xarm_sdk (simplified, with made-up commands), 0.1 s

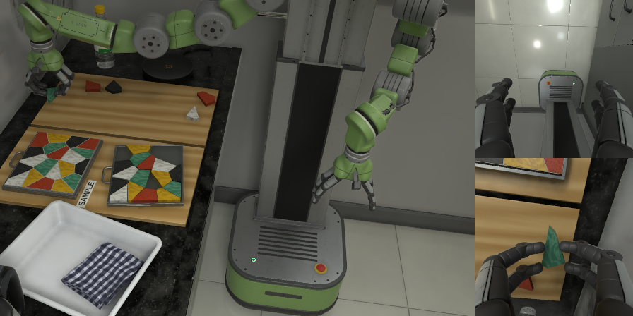R 149 -790 80, 0 -1 -100, 15 -99 1, 18, tips 18 -19 130, 18 15 131, -18 23 131, -18 -25 131. L 380 77 26, 0 0 -100, 0 -100 0, 126, tips 18 74 147, 18 -74 147, -18 -74 147, -18 74 147. Base. Camera 1355 -162 978, -75 -4 -66, -11 99 7
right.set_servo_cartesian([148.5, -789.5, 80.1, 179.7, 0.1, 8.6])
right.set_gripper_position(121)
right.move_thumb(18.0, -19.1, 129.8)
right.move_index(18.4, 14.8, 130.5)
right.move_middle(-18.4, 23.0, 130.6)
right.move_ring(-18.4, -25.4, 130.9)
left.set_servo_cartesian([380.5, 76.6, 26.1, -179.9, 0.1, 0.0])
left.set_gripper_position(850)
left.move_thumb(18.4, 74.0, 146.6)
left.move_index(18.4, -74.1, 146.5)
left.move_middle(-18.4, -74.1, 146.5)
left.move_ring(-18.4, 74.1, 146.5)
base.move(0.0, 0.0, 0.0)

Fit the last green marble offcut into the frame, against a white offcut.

right.set_servo_cartesian([148.7, -789.4, 81.1, 179.8, 0.1, 8.6])
right.set_gripper_position(22)
right.move_thumb(18.0, -17.7, 129.2)
right.move_index(18.4, 10.2, 128.5)
right.move_middle(-18.4, 18.0, 128.6)
right.move_ring(-18.4, -18.9, 128.1)
left.set_servo_cartesian([380.4, 76.4, 26.2, -179.9, 0.1, 0.0])
base.move(0.2, 0.0, 0.0)
